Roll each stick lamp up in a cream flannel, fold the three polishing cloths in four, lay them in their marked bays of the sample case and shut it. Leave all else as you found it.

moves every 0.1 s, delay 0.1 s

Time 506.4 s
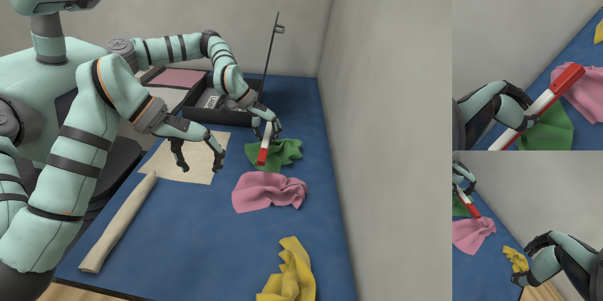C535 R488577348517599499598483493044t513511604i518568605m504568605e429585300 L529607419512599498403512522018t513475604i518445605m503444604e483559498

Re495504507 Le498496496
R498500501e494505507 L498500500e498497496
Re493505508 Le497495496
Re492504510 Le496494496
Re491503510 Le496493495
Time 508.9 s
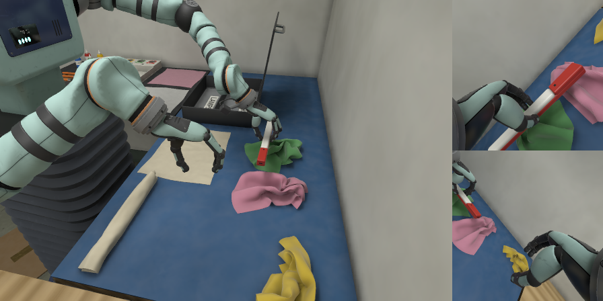C535 R488577348517599499598483493044t513511604i518568605m504568605e398567317 L529607419511599498403512522018t513475604i518445605m503444604e469535485

Re498494501 Le498496495
R499497500
Re499496501 Le499498498
L498497501
hold
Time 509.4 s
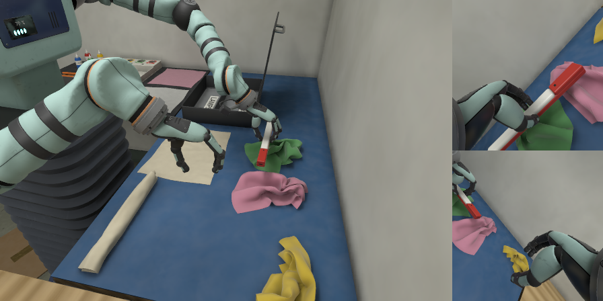C535 R488577348517599499598483493044t513511604i518568605m504568605e397564317 L529607419511599498403512522018t513475604i518445605m503444604e467534483

hold
hold
hold
R497503504t500501500i500499500m500499500 L489498503
R495508507500501501500t500502500i500498500 L478498505
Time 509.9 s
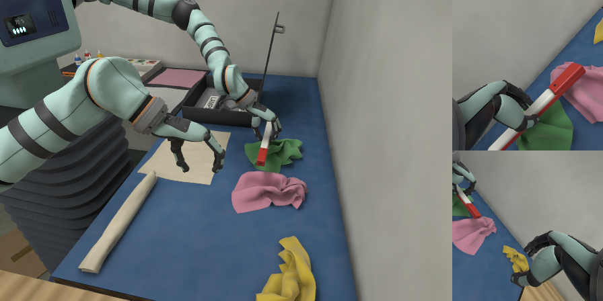C535 R488577348517599499598483493044t513511604i518568605m504568605e397564317 L528607419511599498403512522018t513475604i518445605m503444604e467533483

R493511509499501502500t500504500i500497500m500498500 L472498507
R492513511500501502500t500502500i500498500 L467500509
R492515512500501502500t500504500i500498500m500498500 L464501509500500500500e494504520
R492517512500501502500t500501500 L462501509e494504518
R492517512500501502500t500504500i500497500 L463501509500500500500e493505518
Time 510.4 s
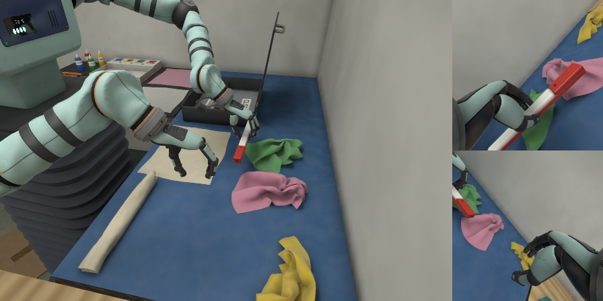C535 R485586354513599498599487491038t513514605i517565605m504565605e394568321 L512608423512599497403513521018t513475604i518445605m503444604e465535493

R492517513500501503500t499500500i500499500m500499500 L463502509e493506515
R493516513500501503500t500504500i500498500m500498500 L462504510e492507514
R493516513500501502500t500501500i501500500m499500500 L462505510e491510513
R493515512500501501500t500499500m500499500 L461508510e490513512
R494514512500501501500t500498500 L460510510e488515511
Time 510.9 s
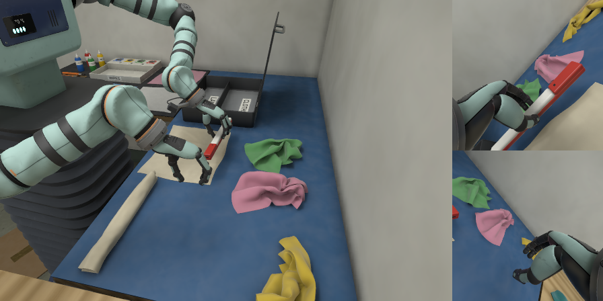C535 R481596361509600498599491489034t513517605i518563605m503564605e392572326 L491610428512599497403513521018t513475604i518445605m503444604e460539502

R495513512500501502500t500499500m500499500 L461511510e488515509
R495514513501501502500i499499500 L465512509e488515507
R495514514 L473513506e489514504
R496513513500501501500i499500500 L480513504e491512501
R496512512500501502500i500499500 L487513503e494510500
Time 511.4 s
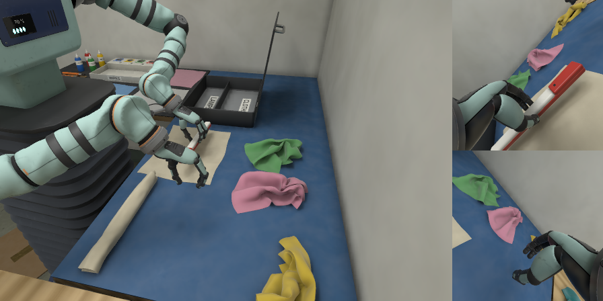C535 R478604368506600499599494488034t513516605i518563605m503563605e391575331 L473618432512599497403512521018t513475604i518445605m503444604e453548507

R496511511500501501500t500501500i501500500 L493513502e496508498
R497509509500501501500i500499500m500499500 L496512501e497506497
R497506507 L497510501e497505497
R497503504 L497505500e498503498
L498500500
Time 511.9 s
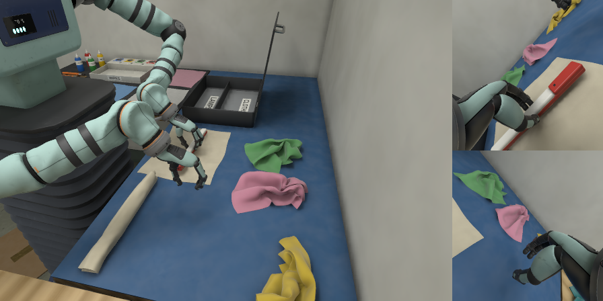C535 R477610373504600499599496486033t513516605i518562605m503562605e391577335 L470625433512599497403512521018t513475604i518445605m503444604e451552506

hold
hold
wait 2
L500498499
hold
hold
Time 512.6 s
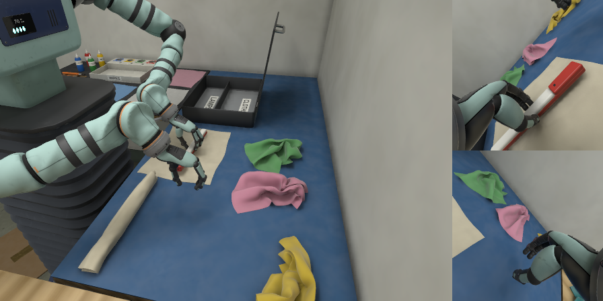C535 R477611373504600499599496486033t513516605i517562605m503562605e391577336 L470625433512599497403512521018t513475604i518445605m503444604e451552506

hold
L499499500t501488497i500511497m501505499
L499502500
L499504501
L499504501
L499502500t501486496i499509497
hold
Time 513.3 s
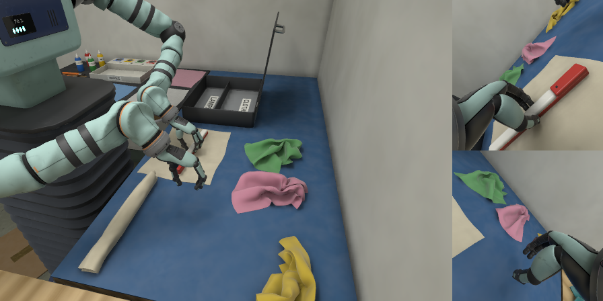C535 R477610373504600499599496486033t513516605i517562605m503562605e391577336 L470627433512599497403512521018t512476604i518446605m504445605e450553506

hold
L498500500t501492498i500505498m500502499
Lt500499500i500501500m500501500
Lt500501500i500499500m500499500
Lt500502500i500499500m500499500
Lt500502500i500498500m500498500
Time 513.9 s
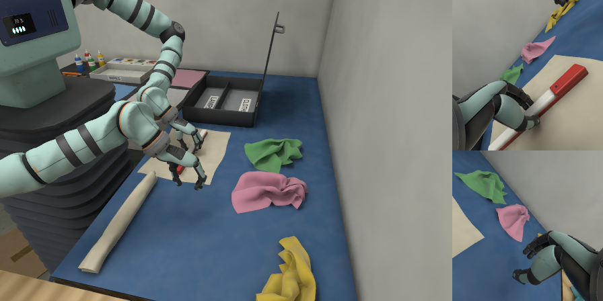C535 R477610373504600499599496486033t513516605i517562605m503562605e391577336 L470628433512599497403512521021t512477604i518444605m504443605e450553506

L499499500t500503500i500498500m500497500
Li500498500m500498500
Lm500499500
Lt501504500i500495500m500497500
Lt501505500i500495500m500496500
L499495500
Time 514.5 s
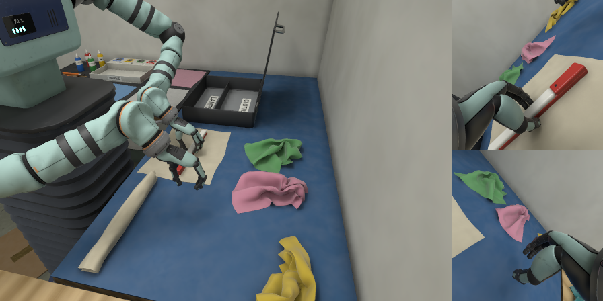C535 R477610373504600499599496486033t513516605i517562605m503562605e391577336 L470628433512599497403512521027t512480604i518441605m504440605e450553506

L501488501500500501500
L502482502
L502479502e507488505
L502482501500500501500
L501491501
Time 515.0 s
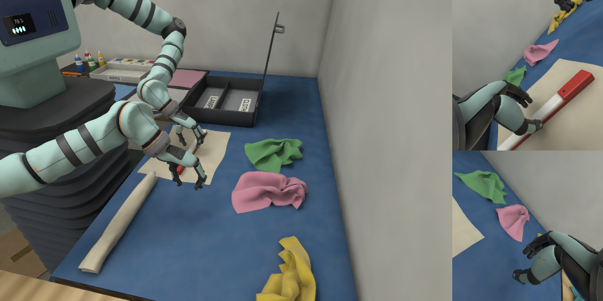C535 R477610373504600499599496486033t513516605i517562605m503562605e391577336 L471621434511599497403511522035t513484604i518437605m504437605e452550508

hold
hold
hold
R501502510500501500500 L506500507
R503507520501502500500 L514501514501500501500
R505510526501502500500 L520502520501500502500
